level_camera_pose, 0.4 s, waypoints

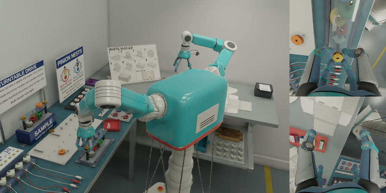R 292 681 1755, -2 100 0, -71 -1 -70, 126, tips 0 -73 123, 72 0 123, 0 72 123, -72 0 123. L -244 843 1058, 0 100 0, 82 0 57, 32, tips 0 23 123, 23 0 123, 0 -23 123, -23 0 123. Base. Camera 925, 2 46 89, 100 -5 0
R573670689498600500429499430126t500500500i500500500m500500500r500500500 L439711515500600500582500557032t500500500i500500500m500500500r500500500 B500500500

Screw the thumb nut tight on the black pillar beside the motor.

L439711515500600500499500600033
